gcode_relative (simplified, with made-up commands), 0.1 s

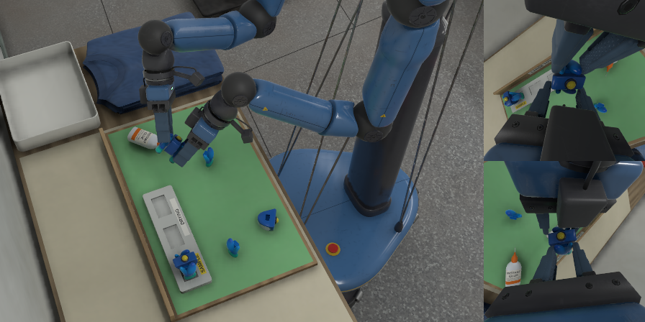R 546 38 197, 17 52 -84, 37 76 54, 33. L 517 78 159, 59 -7 -80, -56 -75 -35, 50. Base. Camera 731 958 1403, -22 -53 -82, -92 39 -1

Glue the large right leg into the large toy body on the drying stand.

T1 G91 G1 X0.0 Y0.0 Z0.0 A0.0 B0.0 C0.0 S0.4
T2 G91 G1 X-4.1 Y2.1 Z1.4
